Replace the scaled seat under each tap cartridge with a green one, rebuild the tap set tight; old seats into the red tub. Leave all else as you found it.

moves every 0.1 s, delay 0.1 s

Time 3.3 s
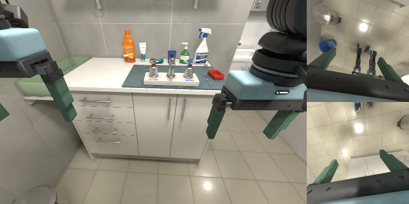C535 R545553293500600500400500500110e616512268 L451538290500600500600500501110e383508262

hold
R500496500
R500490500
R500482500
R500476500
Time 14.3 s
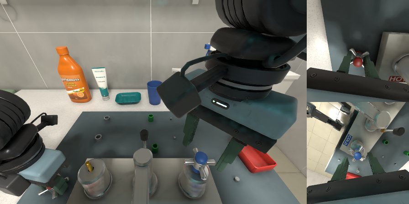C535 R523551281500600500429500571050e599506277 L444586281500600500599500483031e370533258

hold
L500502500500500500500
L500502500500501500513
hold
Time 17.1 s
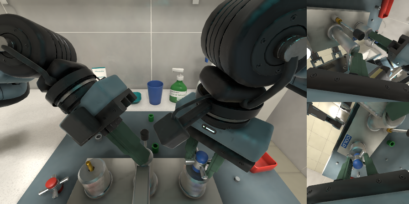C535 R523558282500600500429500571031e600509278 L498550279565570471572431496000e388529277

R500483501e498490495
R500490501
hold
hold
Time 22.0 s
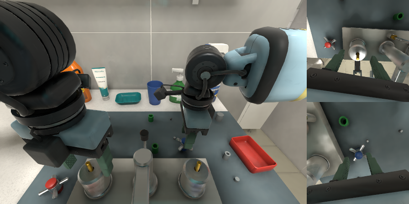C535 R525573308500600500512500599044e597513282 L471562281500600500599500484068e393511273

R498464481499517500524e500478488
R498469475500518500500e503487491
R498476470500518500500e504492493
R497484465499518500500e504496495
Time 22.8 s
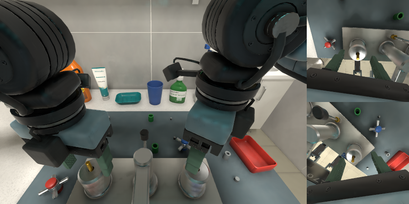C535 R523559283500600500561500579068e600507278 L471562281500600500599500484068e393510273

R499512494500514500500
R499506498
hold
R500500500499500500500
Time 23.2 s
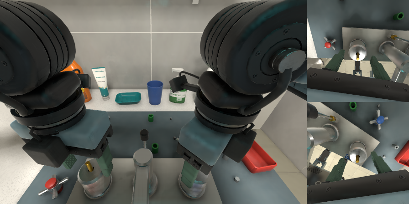C535 R523562282500600500571500571068e600508278 L471562281500600500599500484068e393511273

hold
hold
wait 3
R500499499
hold
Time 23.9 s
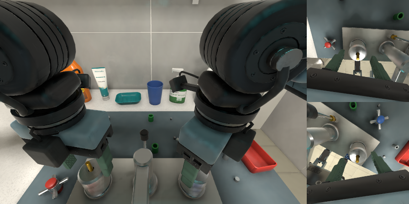C535 R523562281500600500571500571068e600508278 L471562281500600500599500484068e393511272

R500500500
hold
R500502500 L500501500
R499508500 L500507501
R499514501 L500514501
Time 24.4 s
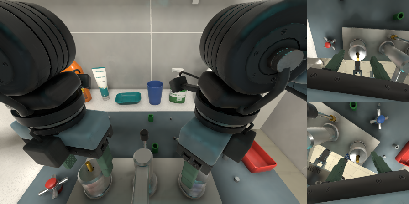C535 R523564281500600500571500571068e600508278 L471563281500600500599500484068e393511273

R500515501 L500516501
R500514500 L500514500
R500511500 L500510500e499501500
R500507500 L500507500
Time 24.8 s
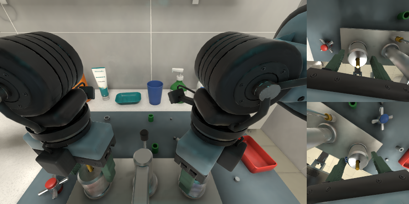C535 R523570281500600500571500571068e600511280 L471569281500600500599500484068e393513274

R500504500
L500501500
R500500500
R500499500501500500473 L500500500500500500473
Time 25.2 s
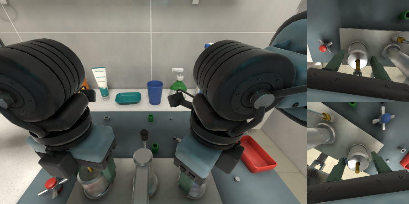C535 R523571281500600499571500571068e600512280 L471570281500600500599500484068e393513274

hold
R500500500500500500500
hold
hold
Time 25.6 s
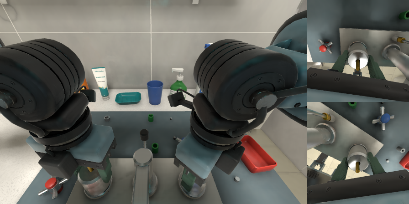C535 R523570281500600500571500571051e600511280 L471570281500600500599500484050e393513274

hold
R500499500500501500500 L500499500500500500490
R500490500500505500500 L500492500
R500477500500509500500 L500482500
R500464499500511500500e500489494 L500470500
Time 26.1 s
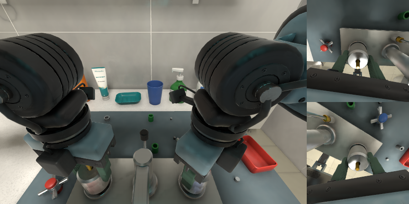C535 R523566281500600500576500565051e600509278 L471566281500600500599500484050e393512273

R501455501500512500500e498488494 L499461500
R501455508499512500500e497485492 L500458502
R502461516499512500500 L500461506
R503478528500512500500 L499474513
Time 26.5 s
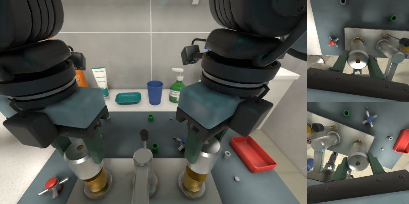C535 R523547285500600500586500550051e599503276 L471549283500600500599500484050e394506270

R504496539500511500500 L499490520
R504512545500511499500 L499510527e503506506
R504522545500512499500 L499524530e502512509
R503528543501512500500 L499532529e501517512
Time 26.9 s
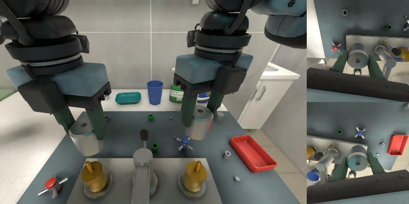C535 R525550303500600499594500534051e596507279 L470551293500600500599500484050e396508273

R503532541501512500500 L499535527e501519512
R503535538500511500500 L499536525e502519511
R503537535500511500500 L499535522e501517509
R503535530501512500500 L499531519
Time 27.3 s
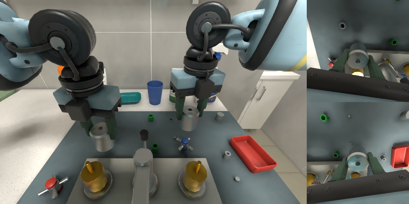C535 R526565320500600499598500517051e593515284 L469567304500600500599500484050e396516278

R502532523501512501500 L500527515
R501528515501510501500 L500523510
R501524509500508500500 L500519506
R500518504500505500500 L500514503
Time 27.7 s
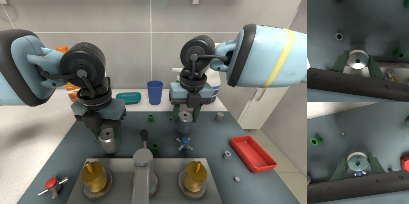C535 R527578328500600500600500502051e592521287 L469578310500600500599500484050e397522280

R500512501 L500509501
R500506499 L500505499
hold
hold
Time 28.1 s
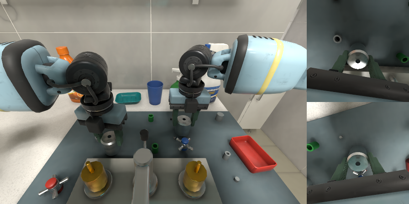C535 R527580328500600501600500500051e592523288 L469580310500600501599500484050e397524281

R500502499499500500512 L500501500499500500512
hold
R500501500
hold
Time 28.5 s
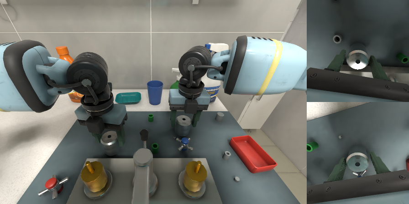C535 R527581328500600500600500500063e592523288 L469581310500600500599500484062e397524281

R500498499500501500500 L500499499500501500500
R500491497500507500500 L500493499500505500500
R499484493500514500500 L500487498500510500500
R498481479500517500500e505482492 L500482491500513500500e497490494
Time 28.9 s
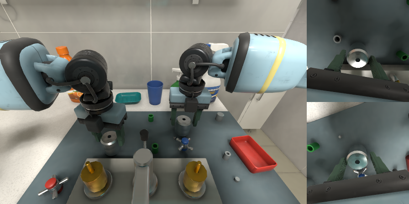C535 R527577327500600500599500489063e593521287 L469578309500600500597500476062e397523281

R497482465500517500500 L501480482500514500500
R496483457500516500500 L501479474500514500500
R495485454500517500492 L501480470500513500492
R495487453500517500500 L501482468500513500500
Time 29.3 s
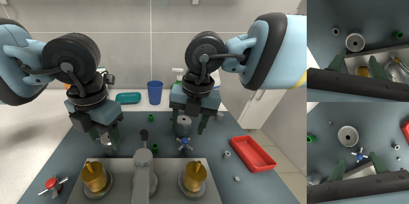C535 R525570309500600501593501464060e597512282 L470569299500600500590500456054e395518278

R496488452499517500500 L501484467500513500500e497490493
R496488453499517500500e504490492 L501487468500513500500e497489493
R496489455499517500500e504497496 L501490471500513500500
R496492464499517500500e501501500 L501496479500513500500
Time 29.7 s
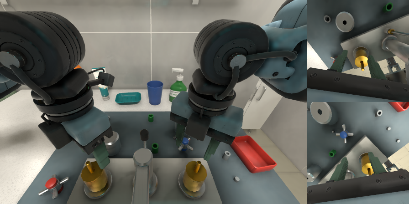C535 R524565289500600501581501441055e600508278 L470563285500600501579500439054e393514275

R497495475499515500500e499498499 L501502486499512501500
R499498487499509500500e499497498 L501503493499507500500
R500499496e499499499
L500500500500500500500
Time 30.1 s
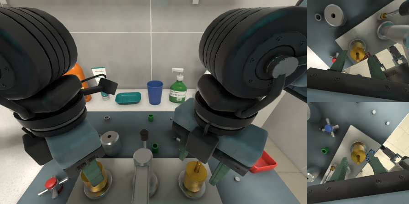C535 R523563282500600500571500430055e600507277 L471563281500600500572500430054e393515275

R500500500500500500500
hold
hold
R499507501 L500507501
R499514501 L500514501
